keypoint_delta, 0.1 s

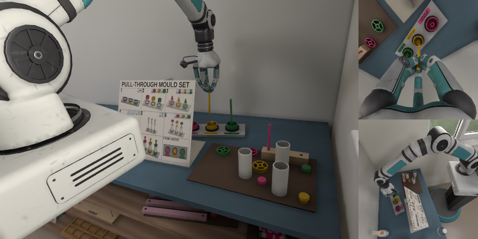R 81 295 890, 0 100 0, 49 0 87, 3, tips 0 -8 147, 9 -2 147, 6 8 148, -6 8 148, -8 -2 149. Base. Camera 495, -6 42 90, 99 13 0

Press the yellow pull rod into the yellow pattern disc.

R499506501505500502500500495t500510494i486506490m489488490r510487490l518505489 B500500500
